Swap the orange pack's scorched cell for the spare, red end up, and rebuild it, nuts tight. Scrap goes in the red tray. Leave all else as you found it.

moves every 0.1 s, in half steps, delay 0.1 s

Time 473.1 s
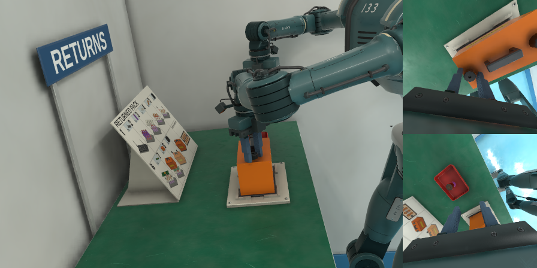C519 R539600591500600500589500454045e599551635 L518621518500600500569500572033e525557443

L500500500500380500500
L500500500499382498500
L500502500499382498500
L498500501500380500500e503510501
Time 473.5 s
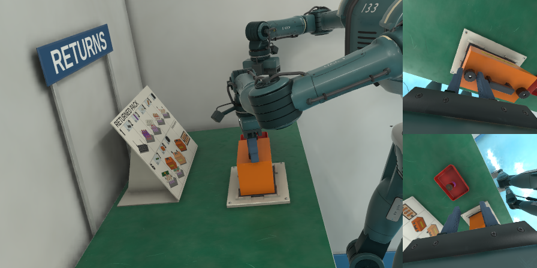C519 R539600591500600500589500454045e599551635 L518621518501600500487500599033e526560443

L500500500500380500500
L500500500500380500500
L500500500499388498500
L500500500499430498500
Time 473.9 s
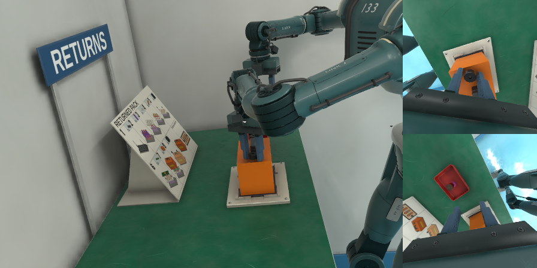C519 R539600591500600500589500454045e599551635 L518621518500600500414500552033e527564443

L500500500500476500500
L500500500
hold
L500500500500500500484
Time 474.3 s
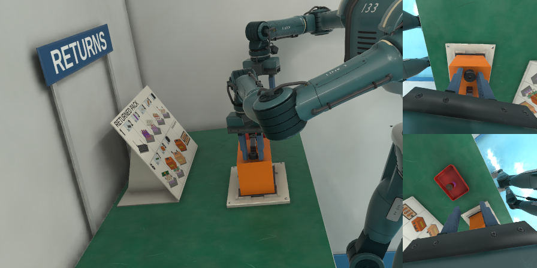C519 R539600591500600500589500454045e599551635 L518621518500600500406500533033e528566443

hold
hold
hold
L500500500500510500500
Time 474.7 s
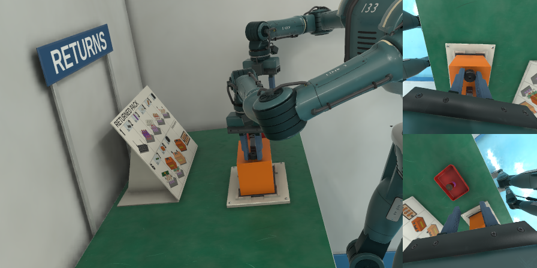C519 R539600591500600500589500454045e599551635 L518621518500600500406500533025e528566443

L500500500500550500500e496486499
L500500500500594500500
L502500499501614502500
L502500499501618502500e494480500
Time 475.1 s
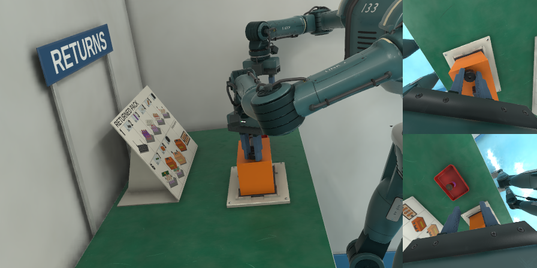C519 R539600591500600500589500454045e599551635 L518621518500600500431500572025e527564443

L502500499501620502500
L502500499501620502500
L502500499501620502500
L502500499502620499500e496482501
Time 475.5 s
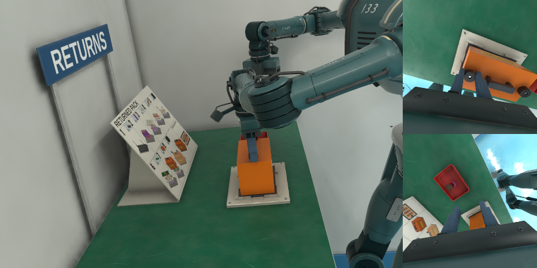C519 R539600592500600500589500454045e599551635 L518621518500600500502500600025e526560443

L502500499502620499500
L502500499502620499500
L502500499502620499500e497486499
L502500499503620501500
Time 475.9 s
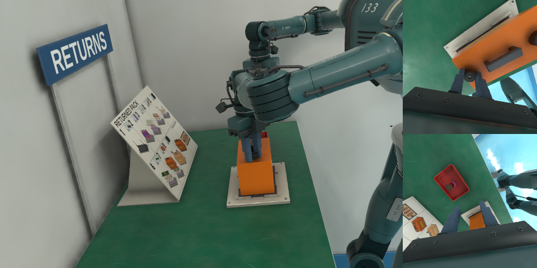C519 R539600591500600500589500454045e599551635 L517621518500600500586500552025e525557444

L502500499502620499500
L502500499502620499500
L502500499500620500500e497484503
L502500499500620500500
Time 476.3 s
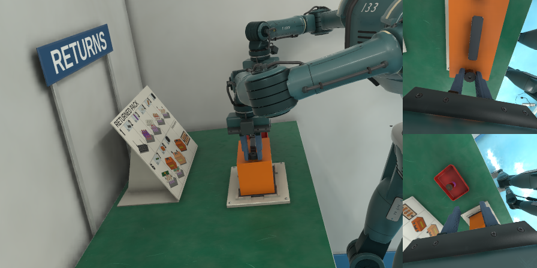C519 R539600591500600500589500454045e599551635 L517621518500600500597500476025e525555444

L502500499503620501500
L502500499503620501500
L502500499501620502500e498486501
L502500499501620502500
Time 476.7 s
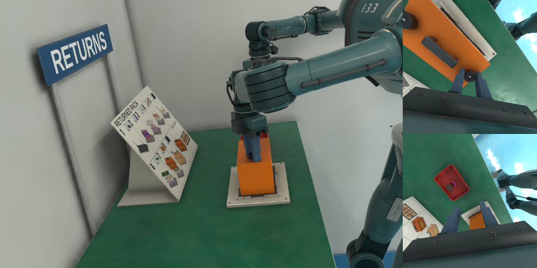C519 R539600591500600500589500454045e599551635 L517621518500600500531500405025e524552444

L502502499503620501500
L503502501503620501500
L503502501503618501500e499490503
L503502501502610499500
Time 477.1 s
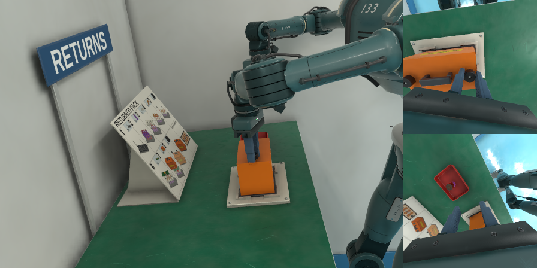C519 R539600591500600500589500454045e599551635 L517621518500600500455500411025e524550445

L503502501502572499500
hold
hold
hold
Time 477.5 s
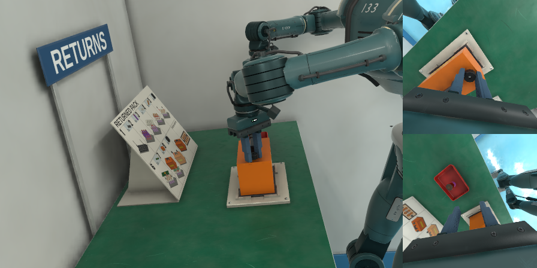C519 R539600591500600500589500454045e599551635 L517621518500600500416500446025e524549445

L503500501502450499510
L503500501501400497508
L502500499499382498500e501504496
L500500500500380500500
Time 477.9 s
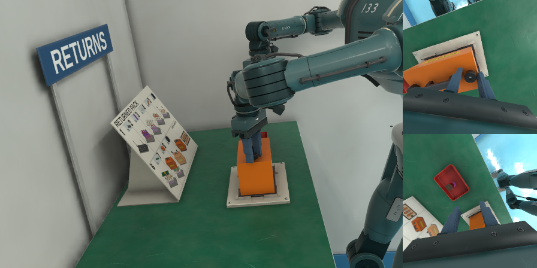C519 R539600591500600500589500454045e599551635 L518621518501600500449500414033e524550444

L501500502500380500500
L500500500499380498500
L497500499497380499500e501504502
L498500501497380499500
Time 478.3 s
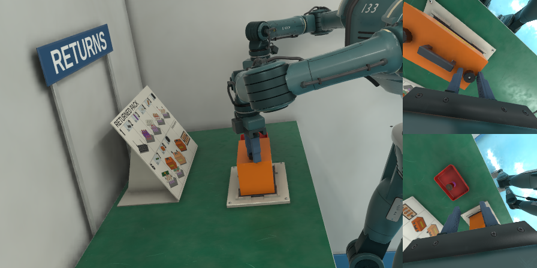C519 R539600591500600500589500454045e599551635 L518621518500600500536500407033e524552444

L501500502500382500500
L500500500500380500500
L499500498499380498500e501508497
L500500500499380498500
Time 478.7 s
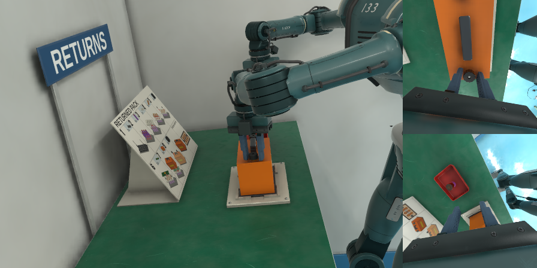C519 R539600591500600500589500454045e599551635 L518621518500600500595500470033e525554444

L500500500498382501500
L500500500497382499500
L500500500499380498500e502510499
L500500500500380500500
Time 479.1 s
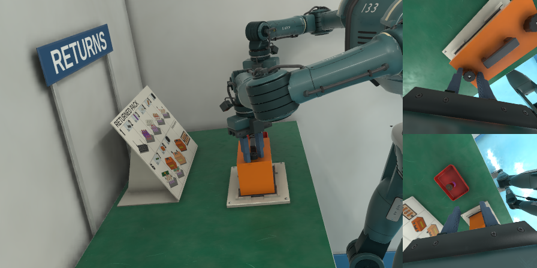C519 R539600591500600500589500454045e599551635 L518621518501600500583500555033e525557444

L500500500500380500500
L500502500500380500500e504516499
L500500500499380498500
L499500498499382498500
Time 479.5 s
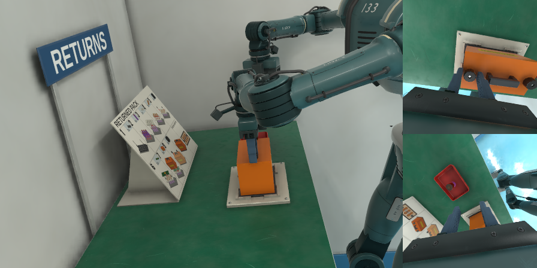C519 R539600591500600500589500454045e599551635 L518621518500600500508500600033e526559443

L500500500500382500500e503512497
L500500500500380500500
L498500501500380500500
L500500500499390498500
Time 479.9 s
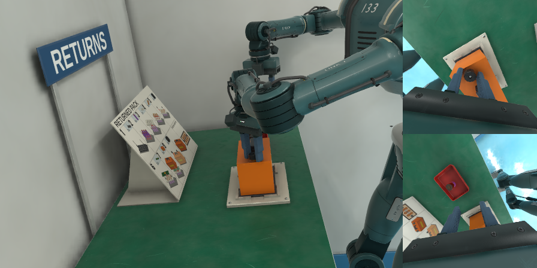C519 R539600591500600500589500454045e599551635 L518621518500600500436500577033e527563443

L500500500499432498500e503506501
L500500500500474500500
hold
hold
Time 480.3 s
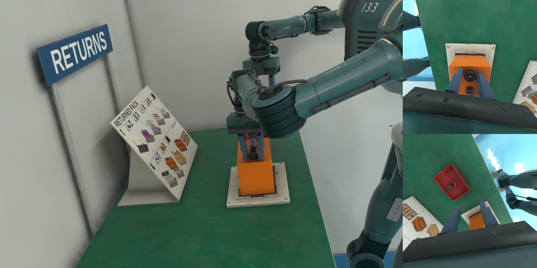C519 R539600591500600500589500454045e599551635 L518621518500600500405500533033e527565443

L500500500500502500482
hold
hold
hold
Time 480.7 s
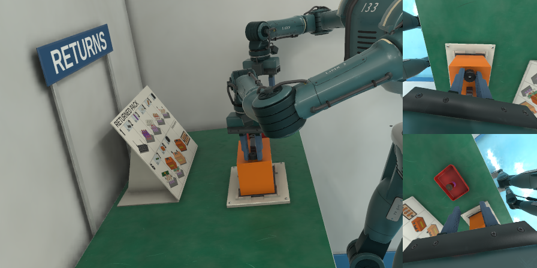C519 R539600591500600500589500454045e599551635 L518621518500600500406500533025e527565443

L500500500500508500500
L500500500500546500500
L502500499500588500500
L502500499500608500500
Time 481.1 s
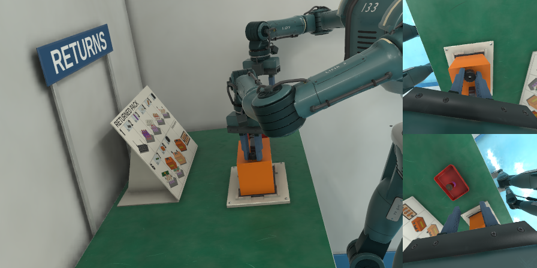C519 R539600591500600500589500454045e599551635 L518621518500600500416500554024e527564443

L502500499501612502500e494480500
L502500499501612502500
L502500499501612502500
L502500499501612502500
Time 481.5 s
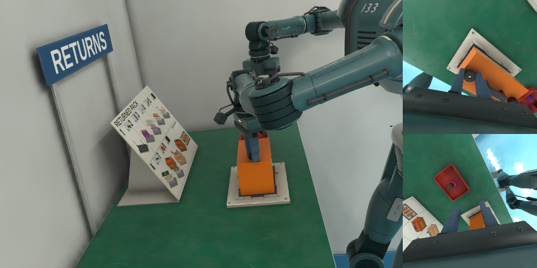C519 R539600592500600500589500454045e599551635 L518621518500600500484500599024e526561443

L502500499502612499500e496482499
L502500499502612499500
L502500499502612499500
L502500499502612499500
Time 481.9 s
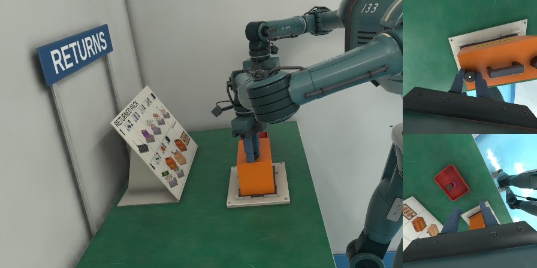C519 R539600592500600500589500454045e599551635 L517621518500600499563500578024e525557444

L502500499502610499500e497486499
L502500499502610499500
L502500499502612499500
L502500499502612499500e498490501
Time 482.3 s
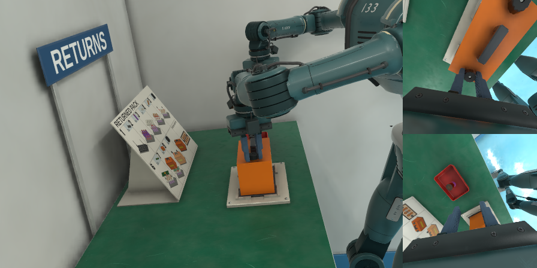C519 R539600591500600500589500454045e599551635 L517621518500600500600500506024e525555444

L502500499502612499500
L502500499502612499500
L502500499502608499500e498488501
L502500499502588499500
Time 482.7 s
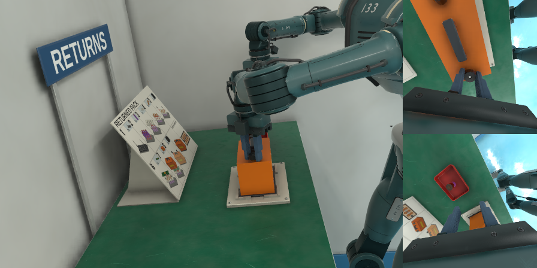C519 R539600591500600500589500454045e599551635 L517621518500600500571500430024e525553444

L502500499503568501500
L502500499503560501500
L502500499502556499500
L502500499502556499500
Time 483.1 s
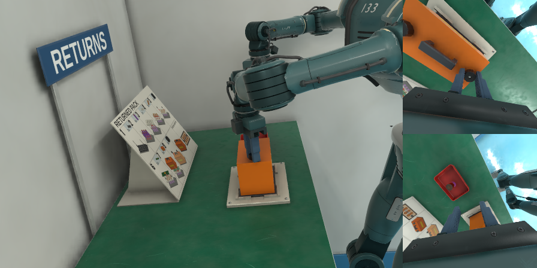C519 R539600591500600500589500454045e599551635 L517621518500600500528500404024e524552444

L502500499503554501500
L503500501503542501500
L503500501500528500500
L500500500500496500500
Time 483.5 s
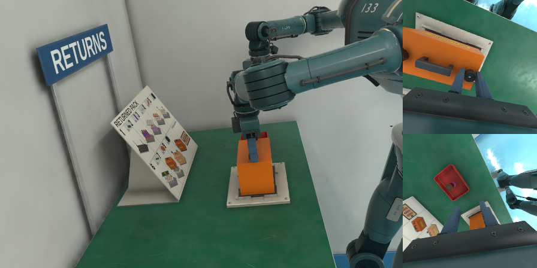C519 R539600591500600500589500454045e599551635 L517621518500600500495500400024e524551444

hold
hold
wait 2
L500500500500498500520
hold
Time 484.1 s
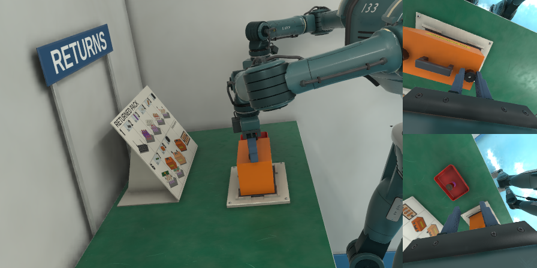C519 R539600591500600500589500454045e599551635 L518621518500600500498500400024e524552444

hold
hold
L500498500
L500488500
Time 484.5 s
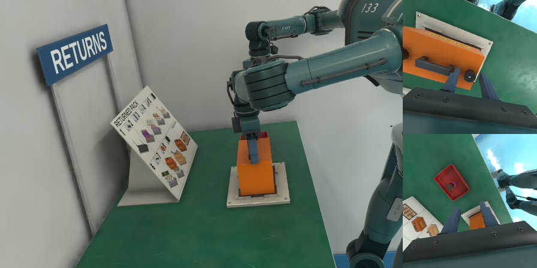C519 R539600591500600500589500454045e599551635 L518621518500600500498500400044e524552444

L500474500
L500458500
L501448496500496500500
L504450469500468500500
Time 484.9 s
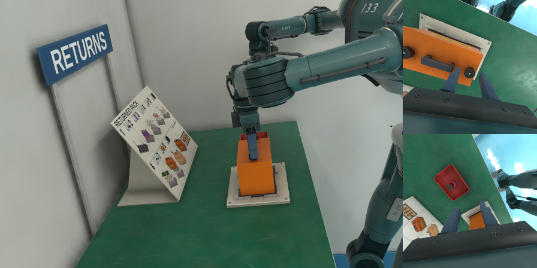C519 R539600591500600500589500454045e599551635 L518616518500600500499500400044e524549444

L510458437500434500500e504476437
L514466417500412500500e509474416
L515472410499402498500
L517478409499398498500
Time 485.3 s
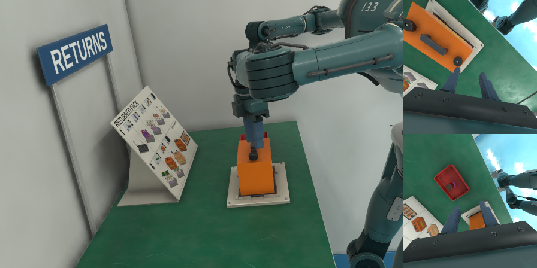C519 R539600591500600500589500454045e599551635 L519607510500600500531500405044e525543431

L517480409499398498500
L516484412499402498500
L514486417497408499500
L512490437497430499500e531490443
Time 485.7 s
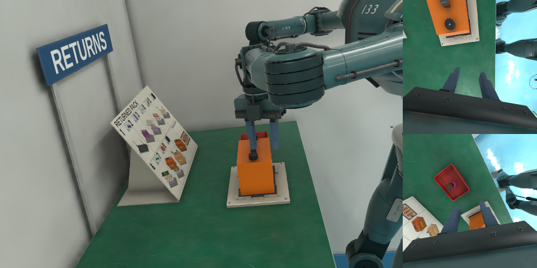C519 R539600591500600500589500454045e599552635 L523602487500600501592501461044e531542412

L509494459499454498500e523490462
L504498480500476500500
hold
hold
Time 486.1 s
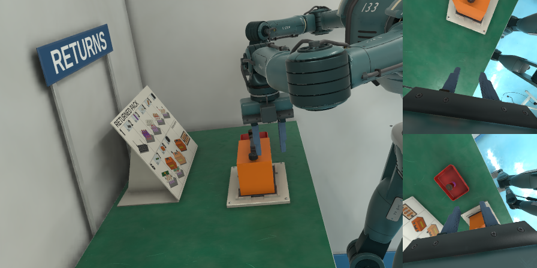C519 R539600591500600500589500454045e599551635 L525600477500600500600500498044e537541402

hold
hold
hold
hold
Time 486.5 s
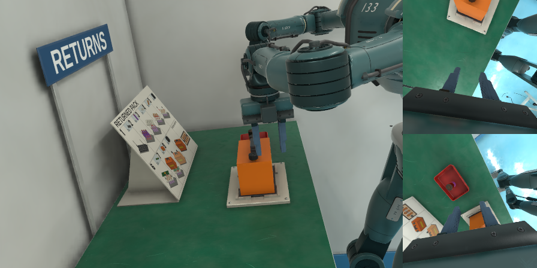C519 R539600591500600500589500454045e599551635 L525600477500600500600500498044e537541402

hold
hold
hold
hold
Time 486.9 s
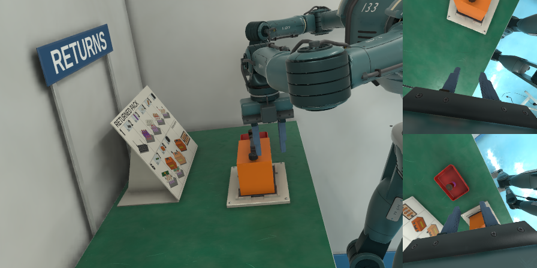C519 R539600591500600500589500454045e599551635 L525600477500600500600500498044e537541402

done
